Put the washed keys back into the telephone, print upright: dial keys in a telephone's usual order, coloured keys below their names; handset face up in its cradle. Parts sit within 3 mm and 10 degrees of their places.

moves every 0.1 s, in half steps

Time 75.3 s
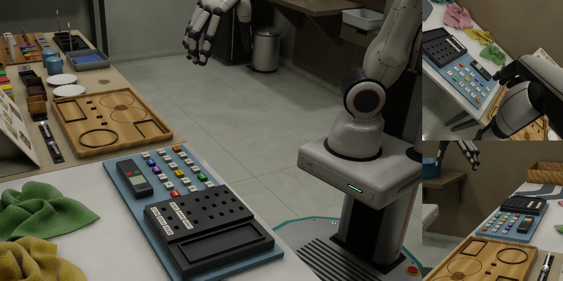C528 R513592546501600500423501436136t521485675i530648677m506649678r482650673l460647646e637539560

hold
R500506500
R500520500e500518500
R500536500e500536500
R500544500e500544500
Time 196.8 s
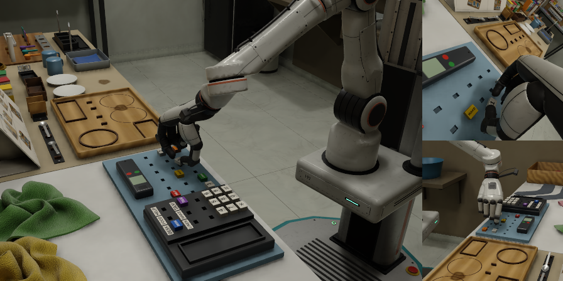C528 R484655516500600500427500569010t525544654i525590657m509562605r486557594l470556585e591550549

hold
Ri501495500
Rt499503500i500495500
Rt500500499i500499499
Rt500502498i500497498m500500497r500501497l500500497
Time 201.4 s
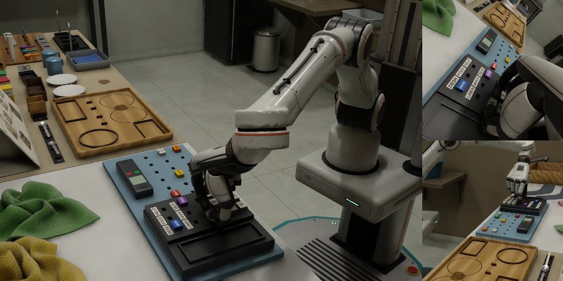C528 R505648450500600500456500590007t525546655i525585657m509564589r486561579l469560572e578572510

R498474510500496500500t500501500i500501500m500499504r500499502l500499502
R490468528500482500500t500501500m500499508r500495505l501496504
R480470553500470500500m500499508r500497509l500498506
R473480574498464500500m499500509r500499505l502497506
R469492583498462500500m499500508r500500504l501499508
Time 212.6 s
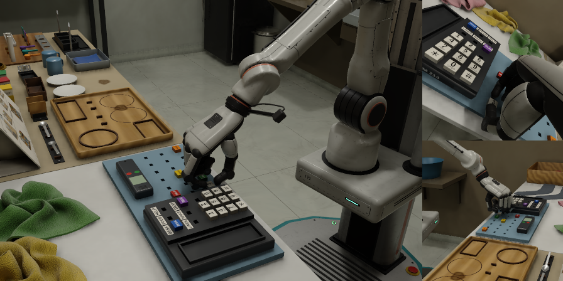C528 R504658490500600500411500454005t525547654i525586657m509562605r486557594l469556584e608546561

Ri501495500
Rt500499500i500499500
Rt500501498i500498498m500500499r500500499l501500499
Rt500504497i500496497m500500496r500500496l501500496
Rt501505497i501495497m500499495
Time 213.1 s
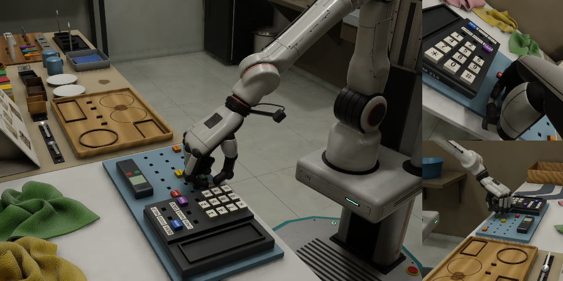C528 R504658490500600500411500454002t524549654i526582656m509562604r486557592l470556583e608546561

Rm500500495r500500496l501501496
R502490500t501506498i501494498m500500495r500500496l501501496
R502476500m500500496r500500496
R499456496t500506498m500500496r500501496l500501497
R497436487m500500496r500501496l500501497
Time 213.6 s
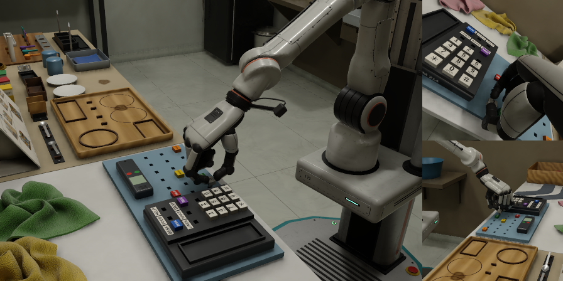C528 R504653490500600500411500454002t525549655i526582657m509562596r486557586l470557577e610546562

R489430465
R483442437m500500496r499501496l500501497
R479468421500502500500
R477488419m500501497r499501497l500501498
R481504430500502500500
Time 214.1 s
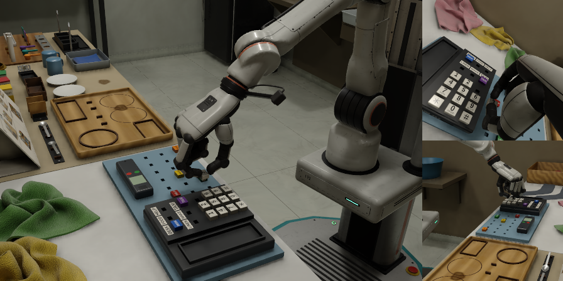C528 R500641474500600500411500455002t524549655i526582657m509562591r486558581l469559573e603547556

R486514446m500502498r500502499l500501499
R491518465498502502500
R498518483
R499512496498502502500r499502499
hold
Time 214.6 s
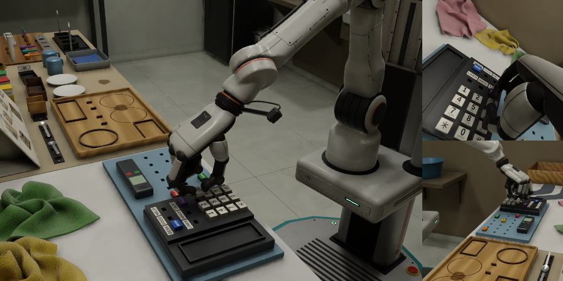C528 R497645465500600500410500457003t524549655i526582657m509564589r486560580l469560572e597548550

hold
hold
R502502502
R502506500500502500500
R502508500
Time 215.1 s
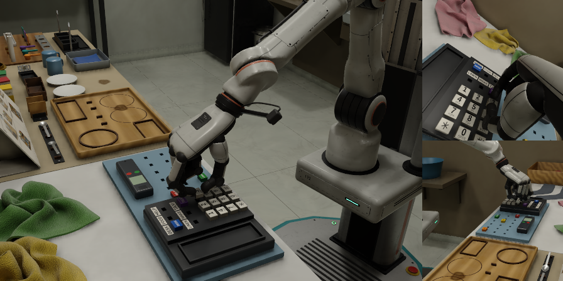C528 R497646464500600500409500458003t524549655i526582657m509564589r485561579l469560572e597548550

R502508502
R502506502
R502506502
R500504502
R500502502
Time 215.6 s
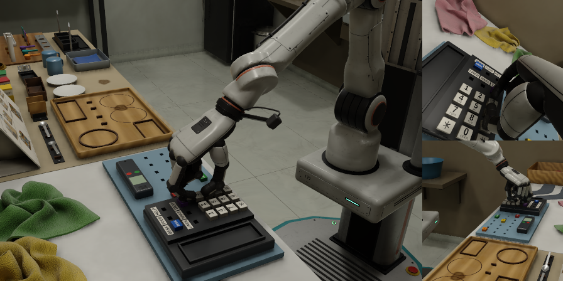C528 R497648465500600500409500458003t524549655i526582657m509564589r485561579l469560572e597548549

hold
hold
Rt500503499i500497499
R502496502t500499500i500499500
Ri500501500
R502494502t500498500i500502500
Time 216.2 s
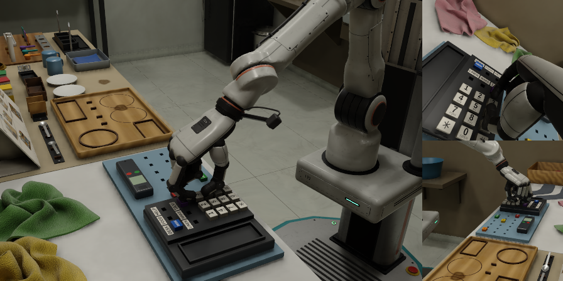C528 R497648465500600500409500458003t524548655i526582657m509564589r485561579l469560572e597548550

R502484509t500497500i500503500
R501476521t500498500i499504500m500498507r501497504l501497504
R505482550m500499508r501496506l500498504
R509490580500498500500t500501500m500499508r500497510l500498506
R511494597m499500509l500499504
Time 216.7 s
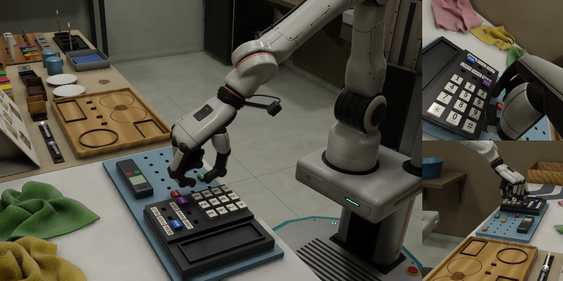C528 R498644475499600500410499457007t524546655i525587657m509563597r486557586l469558576e602547556

R510500603500498500500r500499505l502497505
R511512597500498498500m500499505r500500503l502498504
R508522582500498498500m500500503r500500503l501499504
R505534559502498500500r500500503
R504540536502498500500m500501502r500500502l500500502
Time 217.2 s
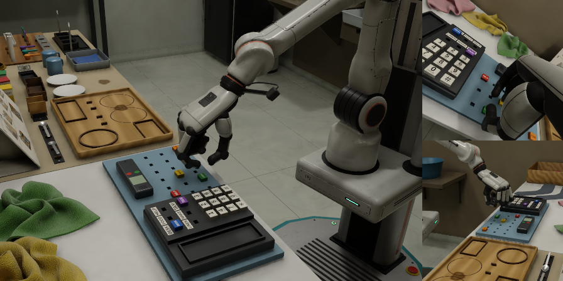C528 R501649498499600499411499455006t524547655i525587657m509561604r486557593l470555583e613546564

R503534515502498498500l500500502
R499522506
R500510502502498500500
hold
hold
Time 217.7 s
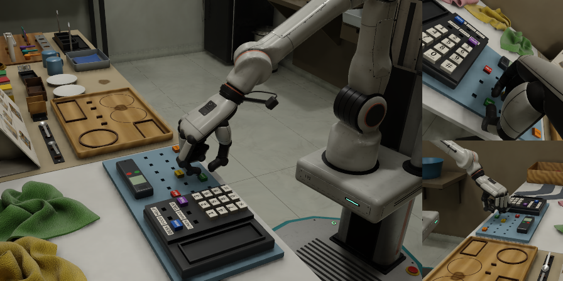C528 R501654500500600500411500454006t524547655i525587657m509562605r486557594l469555585e611546563

hold
R497506497
R495514497
R497516497
R498510500
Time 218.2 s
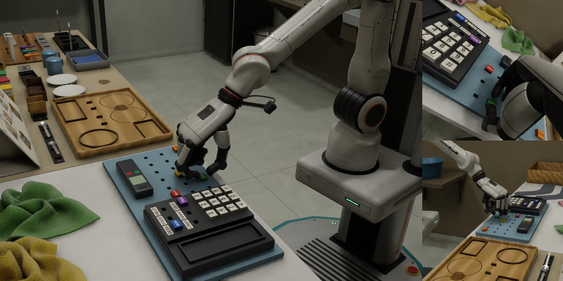C528 R500657499500600500411500454006t524547655i525587657m509562605r486557594l469555585e609546562

R500506502
R502504502
R502502500
R500500500
hold
Rt500503500i500496500
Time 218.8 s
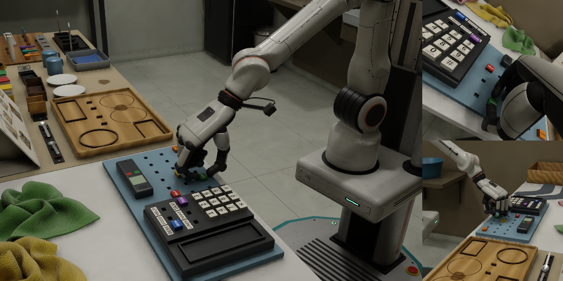C528 R500658499500600500411500454006t524547655i525587657m509562605r486557594l469555585e609546561

Rt500505500i501494500
hold
Rt500503500i501494499
Rt500500499i500498499
Rt501503497i501496497m500500497r500500497l501501498
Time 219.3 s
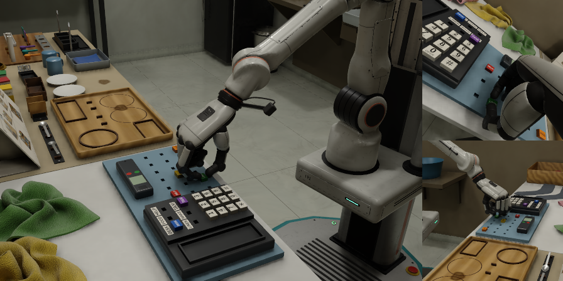C528 R500658499500600500411500454002t524549655i526582657m509562605r486557594l469555585e609546562

Rt501505496i501495496m500499495r500500496l501501496
Rt501506497r500500496
R502496500i501494498m500500495r500500496l501501496
R502484500m500500495r500500496l501501496
R500466498r500501496
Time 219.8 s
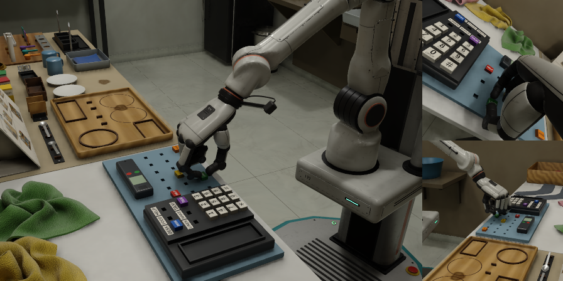C528 R500656499500600500411500454001t524549655i526582657m509562597r486557587l470557578e609546562

R500444484m500500496r500501496l500501497
R499432461m500500496r500501496l500501497
R497440434
R495460413m500501496r499501496l500501497
R496478401498502498500
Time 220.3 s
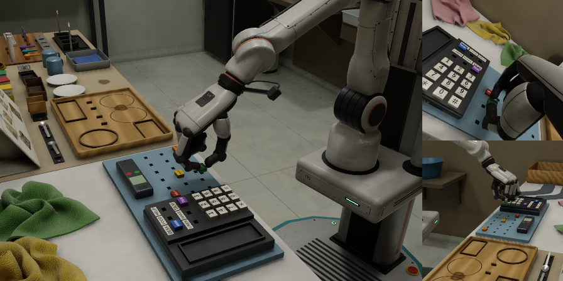C528 R499642483500600501411500454002t524549655i526582657m509562591r486558582l470558574e608546561

R496488399
R495494396m500502498r500502498l500501498
R496498399498502502500
R495500405
R496502417498502502500
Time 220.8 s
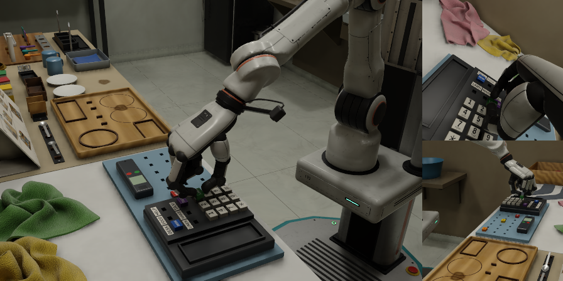C528 R498641457500600500410500456003t524549655i526582657m509564589r486560579l469560572e596549547

R496508434
R499516451498502500500
R500518473
R500516490498502502500
R500506498
